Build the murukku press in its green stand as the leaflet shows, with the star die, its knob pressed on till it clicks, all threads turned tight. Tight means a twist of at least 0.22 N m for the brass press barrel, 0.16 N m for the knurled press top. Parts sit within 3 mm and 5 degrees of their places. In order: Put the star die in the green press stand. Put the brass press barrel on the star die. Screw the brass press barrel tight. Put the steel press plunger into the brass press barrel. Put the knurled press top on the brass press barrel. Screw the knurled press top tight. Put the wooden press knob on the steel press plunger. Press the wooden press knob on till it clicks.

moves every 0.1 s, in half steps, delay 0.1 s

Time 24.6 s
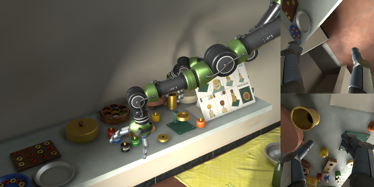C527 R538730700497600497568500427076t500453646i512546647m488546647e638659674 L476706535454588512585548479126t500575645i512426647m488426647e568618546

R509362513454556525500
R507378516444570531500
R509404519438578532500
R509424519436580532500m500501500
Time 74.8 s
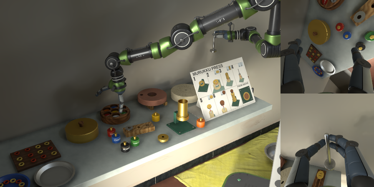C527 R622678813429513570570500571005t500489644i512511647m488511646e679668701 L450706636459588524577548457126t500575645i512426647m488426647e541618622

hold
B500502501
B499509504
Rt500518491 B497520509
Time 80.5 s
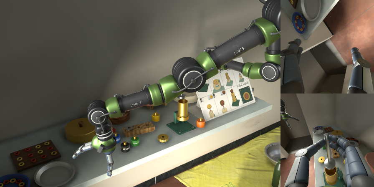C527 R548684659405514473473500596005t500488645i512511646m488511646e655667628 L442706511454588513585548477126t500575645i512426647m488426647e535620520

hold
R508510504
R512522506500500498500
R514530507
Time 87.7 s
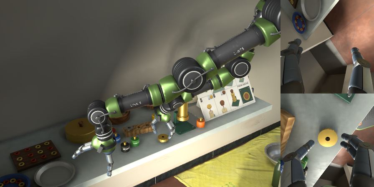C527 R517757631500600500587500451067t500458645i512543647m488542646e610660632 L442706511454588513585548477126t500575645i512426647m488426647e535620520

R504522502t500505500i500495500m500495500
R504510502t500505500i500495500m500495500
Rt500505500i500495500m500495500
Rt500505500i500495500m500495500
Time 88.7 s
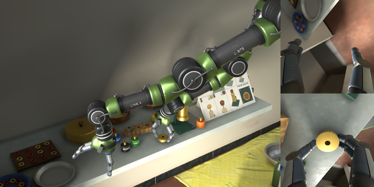C527 R518761631500600500587500451050t500466645i512534647m488534647e607659632 L442706511454588513585548477126t500575645i512426647m488426647e535620520

hold
Rt500522494i500482496m500481496
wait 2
R504476502
R504452502
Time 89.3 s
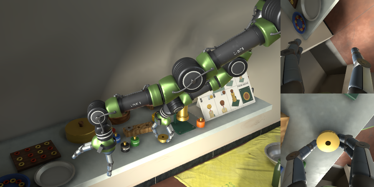C527 R517760631500600500587500451049t500468645i512533647m488534646e608660632 L442706511454588513585548477126t500575645i512426647m488426647e535620520

R504416502
R504386498
R503368482500490500500
R501366460500480500500
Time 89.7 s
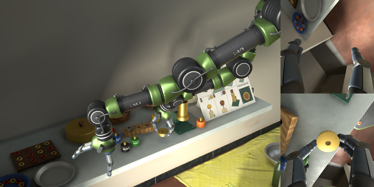C527 R517745631500600500587500451049t500468645i512533647m488534646e617663633 L442706511454588513585548477126t500575645i512426647m488426647e535620520

R499380428500468500500
R496394402500460500500
R494408384500456500500
R494414378500454500500
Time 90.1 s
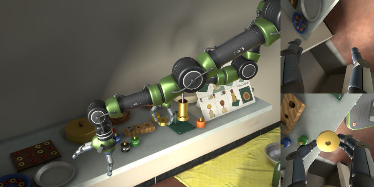C527 R517725617499600501595501469049t500468645i512533647m488534646e619664631 L442706511454588513585548477126t500575645i512426647m488426647e535620520

R495416376498456500500
R497416376498458498500
R496416378498460498500
R494414378500460500500
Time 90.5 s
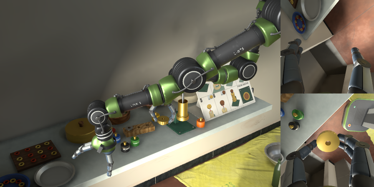C527 R515710595500600500600500495049t500468645i512533647m488534646e614661624 L442706511454588513585548477126t500575645i512426647m488426647e535620520

R494414382498462500500
R496418388498466500500
R499430408498474500500
R500446432500480500500
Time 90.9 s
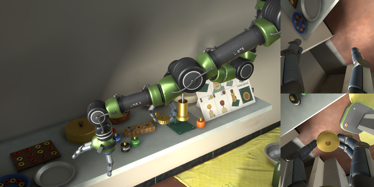C527 R514696574500600500598500518049t500468645i512533647m488534646e607657616 L442706511454588513585548477126t500575645i512426647m488426647e535620520

R501468464
R503484486
hold
hold
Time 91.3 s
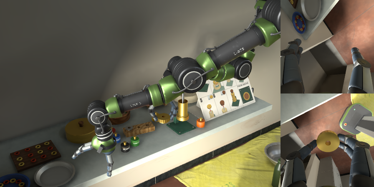C527 R514691567500600501597500524049t500468645i512533647m488534646e605655614 L442706511454588513585548477126t500575645i512426647m488426647e535620520

hold
hold
hold
B499497498
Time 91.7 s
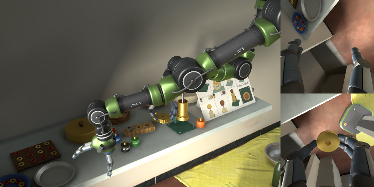C527 R514691567500600500597500524049t500468645i512533647m488534646e605655614 L442706511454588513585548477126t500575645i512426647m488426647e535620520

B498488493
B495475485
L520488513 B492461477
B490450471
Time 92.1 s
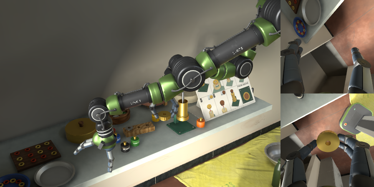C527 R517691579500600501598499520049t500468645i512533647m488534646e611655624 L443707527455588515584548473126t500575645i512426647m488426647e538621533

B489443467
L520488507 B487439464
L514494499 B486438462
B487441464
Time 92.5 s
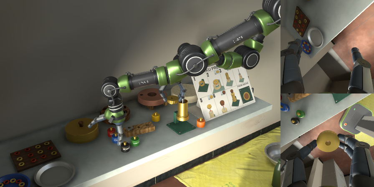C527 R532690618500600500600500510049t500468645i512533647m488534646e628655651 L453705574456588519580548464126t500575645i512426647m488426647e547623569

B489445468
L507500493 B490454473
B493465479
L504500491 B495479486
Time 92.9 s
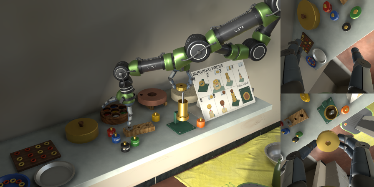C527 R545690646500600500600500502049t500468645i512533647m488534646e644655670 L463705608458588523577548458126t500575645i512426647m488426647e556621595

B498491493
hold
hold
hold
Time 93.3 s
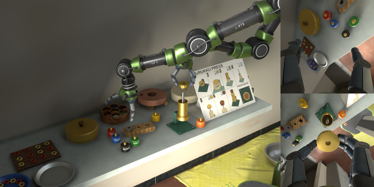C527 R546691648500600500600500500049t500468645i512533647m488534646e646655672 L463706611459588524577548457126t500575645i512426647m488426647e555618598

hold
hold
hold
hold
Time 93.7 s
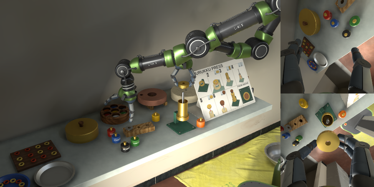C527 R547690649500600500600500500049t500468645i512533647m488534646e646655673 L464706612458588523577548457126t500575645i512426647m488426647e556619598

hold
hold
hold
hold
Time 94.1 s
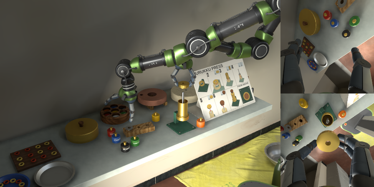C527 R546691649500600500600500500049t500468645i512533647m488534646e646655673 L463706612459588524577548457126t500575645i512426647m488426647e556619598

R506514501
R508532500
R508544498500500498500
R506540499
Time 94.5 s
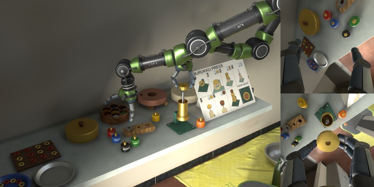C527 R547695649500600500600500500049t500468645i512533647m488534646e647656673 L463706612459588523577548457126t500575645i512426647m488426647e556619598

R504526499
hold
R504502501
hold
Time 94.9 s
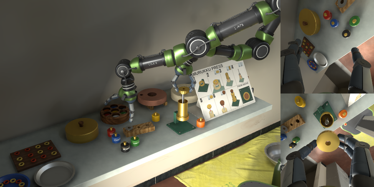C527 R547699649501600500600499500049t500468645i512533647m488534646e647656673 L463706612459588523577548457126t500575645i512426647m488426647e556619598

hold
hold
hold
R502502502t500520495i500482495m500481495
hold
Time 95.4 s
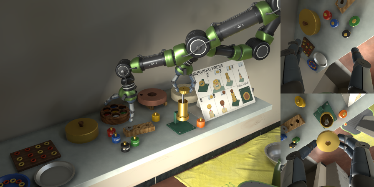C527 R547699649501600500600499500049t500468645i512533647m488534646e647656673 L463706612459588523577548457126t500575645i512426647m488426647e556619598

hold
R504498501
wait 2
R504502522
R505504542498498502500
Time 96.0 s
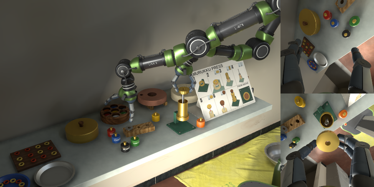C527 R547699649501600500600499500049t500467645i512533646m488533646e648656673 L463706612459588523577548457126t500575645i512426647m488426647e556619598

R506506550
R507506543
R505508534
R505512525
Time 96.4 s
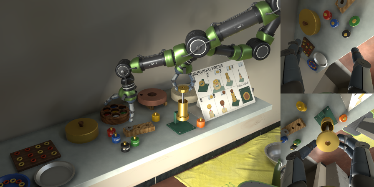C527 R547700657500600499600500501049t500467645i512533646m488533646e650658677 L463706612459588523577548457126t500575645i512426647m488426647e556619598

R503518516
R504524507
R503536504
R504548501
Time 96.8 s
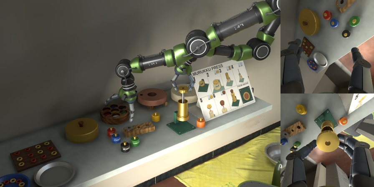C527 R547704659500600499600500501049t500467645i512533646m488533646e650658677 L463706612459588523577548457126t500575645i512426647m488426647e556619598

R504558499
R504562499
R504552499
R504536501
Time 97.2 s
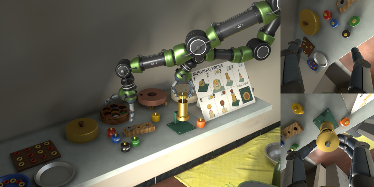C527 R547714659500600499600500501049t500467645i512533646m488533646e651658677 L463706612459588523577548457126t500575645i512426647m488426647e556619598

R504518501
hold
hold
R504502501500526500500t500523495i500482496m500481496
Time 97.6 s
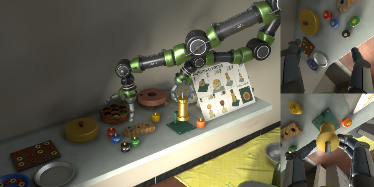C527 R547718659500600500600500501049t500467645i512533646m488533646e651658677 L463706612459588523577548457126t500575645i512426647m488426647e556619598

R504502501500556500500
R504502501500590500500t500524493m500480495
R504502501500610500500
R504502501502624500500
